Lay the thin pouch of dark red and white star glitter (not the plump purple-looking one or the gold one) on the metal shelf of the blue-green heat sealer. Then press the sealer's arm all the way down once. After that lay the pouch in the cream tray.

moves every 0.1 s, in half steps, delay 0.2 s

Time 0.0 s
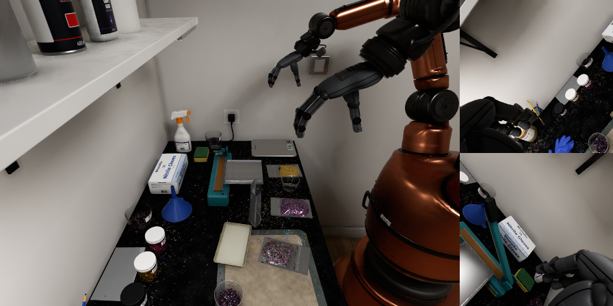C532 R550578487500600500400500505081t513490603i518589604m503590605r489590602e651520491 L543554356500600500600500495081t513510603i518411604m503411605r489410602e644520352

hold
L499506502499504502500
L501518504499510504500
L500538508497518505500
L498560514494530509500
L497580520493542513500
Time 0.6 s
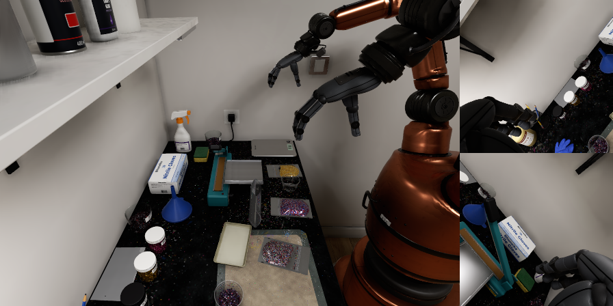C532 R550578487500600500400500505081t513490603i518589604m503590605r489590602e651520490 L543557356498600499599502490081t513510603i518411604m503411605r489410602e644520352

L496596524492550516500
L496606524492554516500
L496608524492554516500
L494606523491554518500
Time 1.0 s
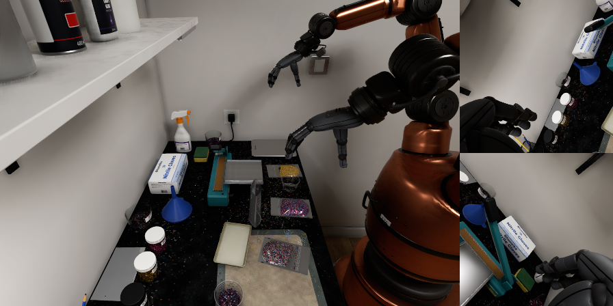C532 R550578487500600500400500505081t513490603i518589604m503590605r489590602e651520491 L542575361487599495590510459081t513510603i518411604m503410605r489410602e645521350

L494608523491556518500
L496606524491556518500
L496606524491556518500
L496606524489556518500
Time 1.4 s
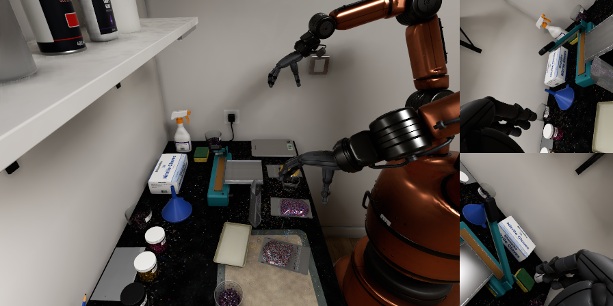C532 R550578487500600500400500505081t513490603i518589604m503590605r489590602e651520491 L540599366474596497565515426081t513510603i518411604m503410605r489410602e638526344

L494606521489556518500
L494606521491556518500
L494606521491556518500
L494606523491554518500
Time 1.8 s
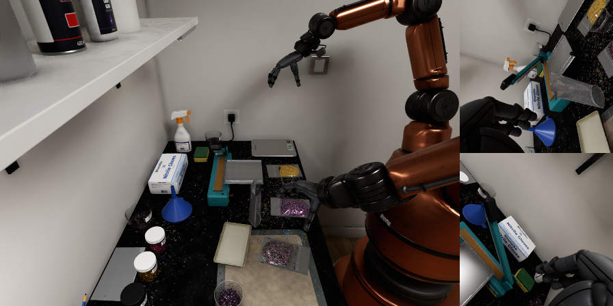C532 R550578487500600500400500505081t513490603i518589604m503590605r489590602e651520490 L539622371462592503528515405081t513510603i518411604m503410605r489410602e626540333

L494608523491554518500
L495600519490550516500
L495588517490544514500
L496566514493534511500
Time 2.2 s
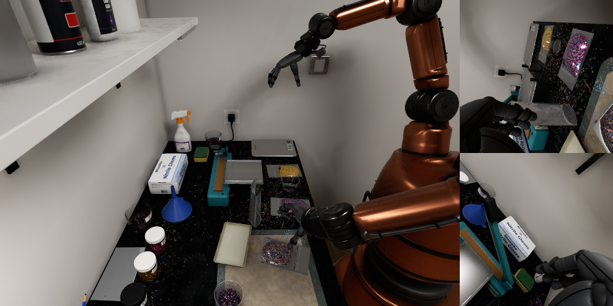C532 R550578487500600500400500505081t513490603i518589604m503590605r489590602e651520490 L537645376454587515486509401081t513510603i518411604m503410605r489410602e614560327

L497544510496522507500
L498522506499512504500
hold
hold
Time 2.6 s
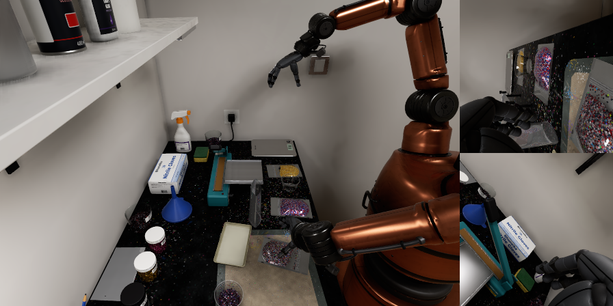C532 R550578487500600500400500505081t513490603i518589604m503590605r489590602e651520490 L537658379452585522464504407081t513510603i518411604m503410605r489410602e607574328

L502498501
hold
L500502500
L501510502
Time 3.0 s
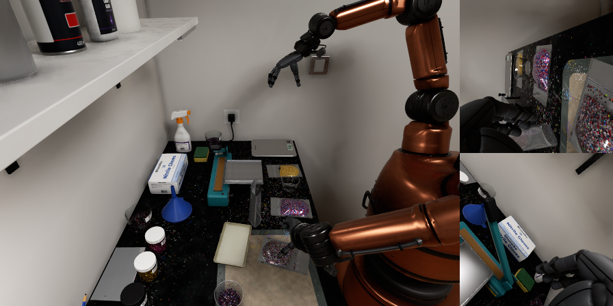C532 R550578487500600500400500505081t513490603i518589604m503590605r489590602e651520491 L537658379452585522463504407081t513510603i518411604m503410605r489410602e606575328

L502524509500498500500
L504544516500496500500
L505560520500494500500
L506564518
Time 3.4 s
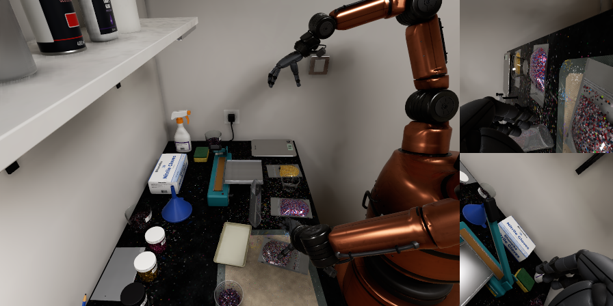C532 R550578487500600500400500505081t513490603i518589604m503590605r489590602e651520490 L537662381452585522464504407081t513510603i518411604m503410605r489410602e606577328

L504558516498496501500
L504546509
L503532505500500500500
L500522500
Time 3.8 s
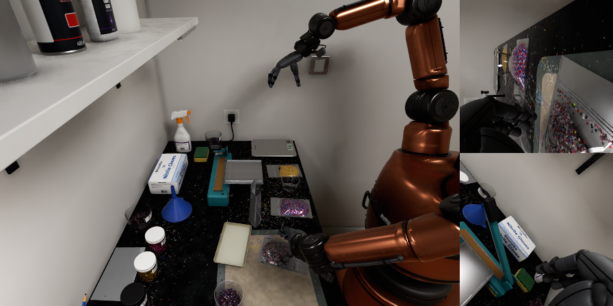C532 R550578487500600500400500505081t513490603i518589604m503590605r489590602e651520490 L538675384451585520467503406081t513510603i518411604m503410605r489410602e603585329

L500514500
hold
hold
Lt503499500i501501500m500501500r500501500
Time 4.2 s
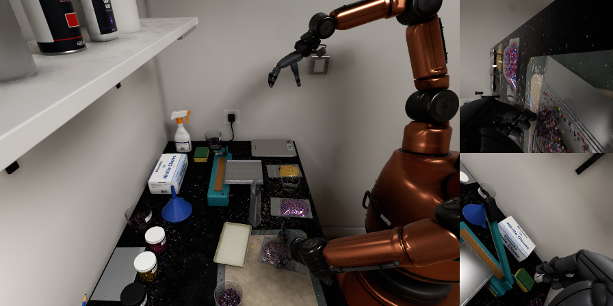C532 R551578487500600500400500505081t513490603i518589604m503590605r489590602e651520490 L538678385451585520467503406081t510510603i517411604m503410605r489410602e603589329

L499504498t503489501i501512501m500512500r500512500
L499500498t503485501i501514501
L501500498i501515501m500512500r500512500
Lt502492501i501499501m500505500r500505500
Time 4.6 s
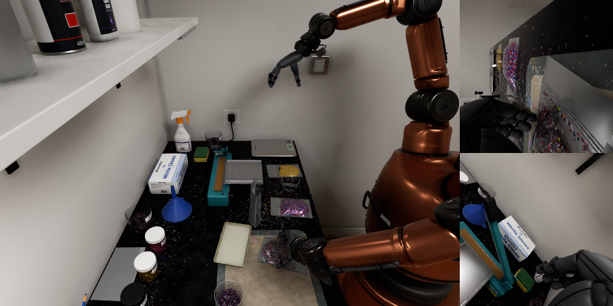C532 R550578487500600500400500505081t513490603i518589604m503590605r489590602e651520491 L538678385451585520467503406079t510507603i517415604m503417605r489417602e603589329

Li500498501m500501500r500506500
L500500500t502493501i500505501m500501500r500505500
Lt502489500i500511500m500502500
L500500500t502486500i500512500m500503500
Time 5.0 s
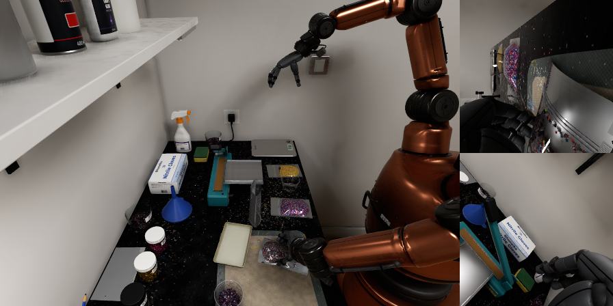C532 R550578487500600500400500505081t513490603i518589604m503590605r489590602e651520490 L538678384451585520467503406065t511498604i517418606m503423605r490426602e603589329

hold
Lt502489500i500507500m500504500r500503500
L500498500t501494500m500505500r500505500
Lt501497500r500506500
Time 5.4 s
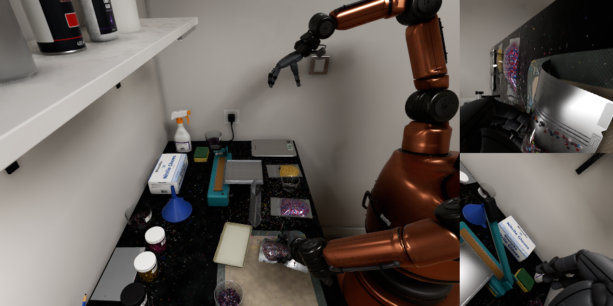C532 R550578487500600500400500505081t513490603i518589604m503590605r489590602e651520490 L538678385451585520467503406049t512488605i517429606m503426605r490429602e603589329

L500498500i501504500m500504500r500506500
Lm500503500r500505500
L500496500m500503500r500504500
Lr500504500
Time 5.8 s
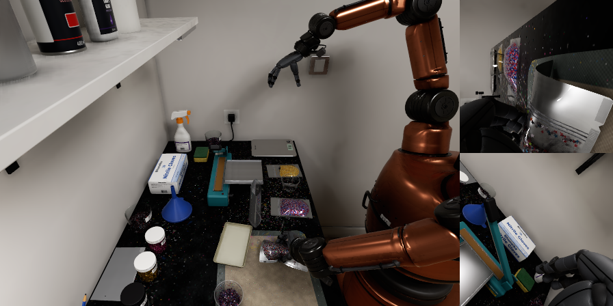C532 R550578487500600500400500505081t513490603i518589604m503590605r489590602e651520491 L538678385451585520467503406041t512486605i517433606m503431605r490435602e603589329

L500496500i500502500m500502500
L502496501
L502494501r500502500
L500490500m500502500r500502500
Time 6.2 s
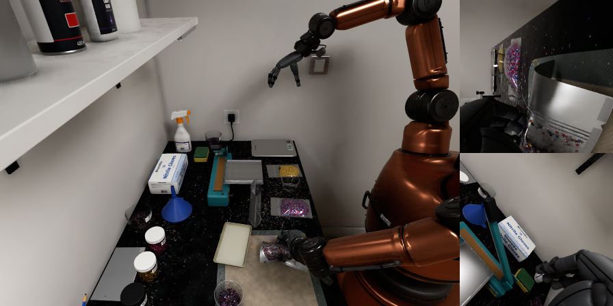C532 R550578487500600500400500505081t513490603i518589604m503590605r489590602e651520490 L538677385451585520467503406039t513486605i518435606m503433605r490438602e603589329

L502480499
L504468499i500501500
L507456498t500498500r500502500
L507452498i500502500
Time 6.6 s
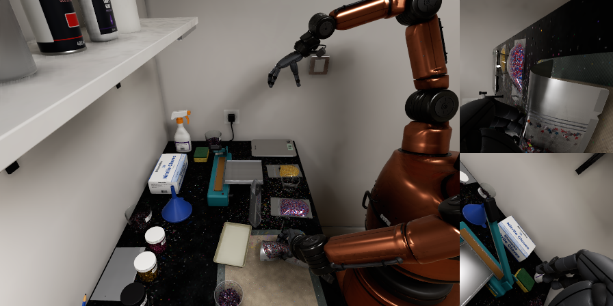C532 R550578487500600500400500505081t513490603i518589604m503590605r489590602e651520490 L538674384451585520467503406037t513485605i518435606m504435605r490440603e603587329

L504460499m500501500
L504474499
L502488501t500498500m500501500r500502499
L500496500m500501500
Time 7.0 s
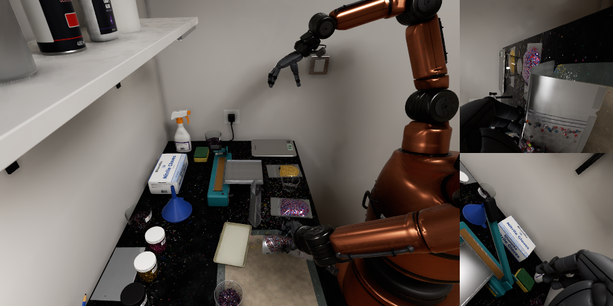C532 R550578487500600500400500505081t513490603i518589604m503590605r489590602e651520490 L539666384451585520467503406035t513485605i518437606m504436605r489441603e605579328

Li500501500
Lt500498500i500502500m500501500
Lm500501500r500501500
Lm500501500r500502500
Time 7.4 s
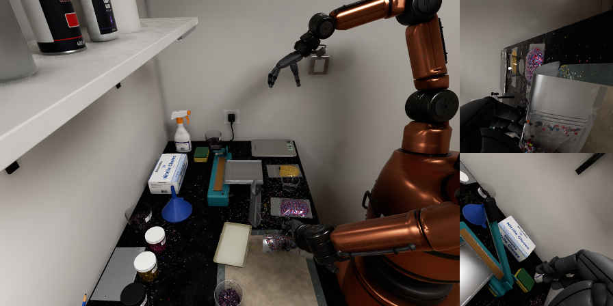C532 R550578487500600500400500505081t513490603i518589604m503590605r489590602e651520490 L539665384451585520467503406034t513484605i518438606m504437605r489442602e606578327

Lt499498500m500501500
Li500501500m500501500r500502500
Lt500497499i500502499m500501500
Lm500502500r500502500
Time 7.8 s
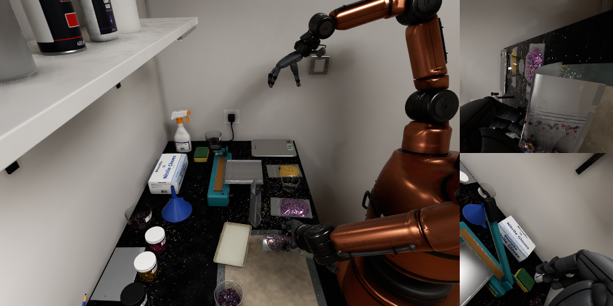C532 R550578487500600500400500505081t513490603i518589604m503590605r489590602e651520490 L539665384451585520467503406032t513483605i518439606m504438605r489444602e606578327

hold
hold
hold
hold
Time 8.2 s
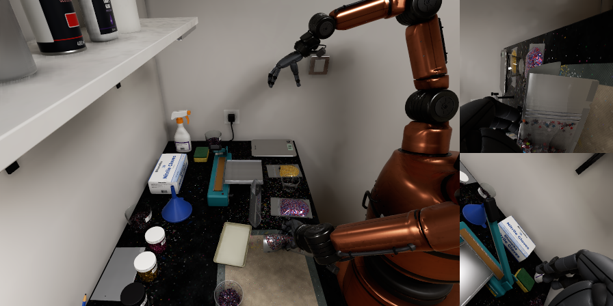C532 R550578487500600500400500505081t513490603i518589604m503590605r489590602e651520490 L539665384451585520467503406028t513481604i518441605m504440605r489445602e606578327

hold
hold
hold
hold
